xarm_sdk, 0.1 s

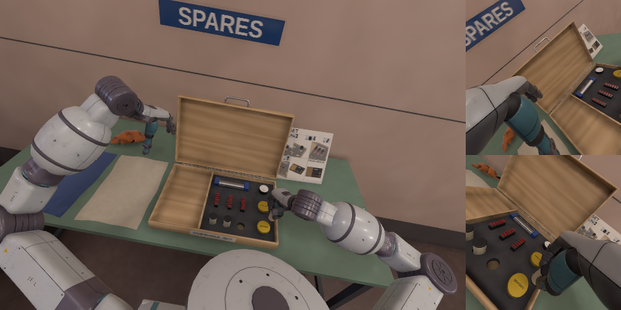R 622 -117 141, 1 0 -100, 97 23 1, 23, tips 22 37 153, 30 80 154, 6 82 154. L 680 377 382, 1 0 -100, -94 33 -1, 119, tips 21 14 152, 30 -130 154, 6 -130 154. Base. Camera 62 102 928, 74 0 -67, 11 -98 13
right.set_servo_cartesian([621.8, -117.3, 141.5, 179.5, 0.2, 103.3])
right.set_gripper_position(166)
right.move_thumb(21.6, 37.0, 153.2)
right.move_index(29.9, 79.6, 153.9)
right.move_middle(5.6, 81.6, 153.9)
left.set_servo_cartesian([680.5, 377.4, 381.8, -179.6, 0.0, -109.5])
left.set_gripper_position(850)
left.move_thumb(21.4, 13.7, 151.9)
left.move_index(29.9, -129.6, 153.6)
left.move_middle(5.8, -130.1, 154.5)
base.move(0.0, 0.0, 0.0)

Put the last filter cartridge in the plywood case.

right.set_servo_cartesian([603.2, -71.8, 140.5, 180.2, 0.0, 104.8])
right.set_gripper_position(59)
right.move_thumb(21.9, 46.2, 151.1)
right.move_index(29.6, 74.5, 152.5)
right.move_middle(6.2, 78.2, 153.5)
left.set_servo_cartesian([680.3, 377.6, 381.6, -179.5, 0.0, -109.5])
left.move_thumb(21.5, 13.6, 151.9)
base.move(0.0, -0.1, 0.0)
